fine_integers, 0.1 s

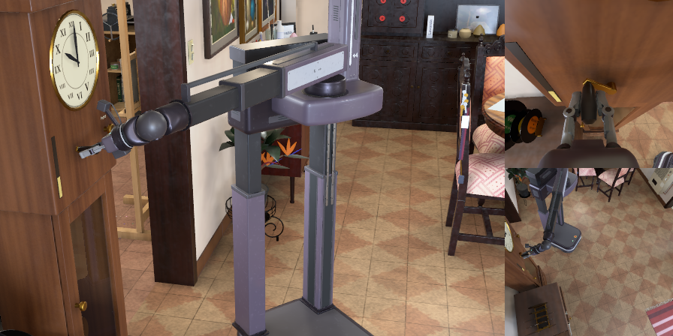R 251 -909 1355, -64 -65 -41, -71 70 -1, 21. Camera 1808 -1372 1935, -79 48 -37, 53 85 -1
25089,-90923,135456,7747,-18773,5161,2080

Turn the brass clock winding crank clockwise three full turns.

23739,-89409,137838,7308,-17667,5493,1771
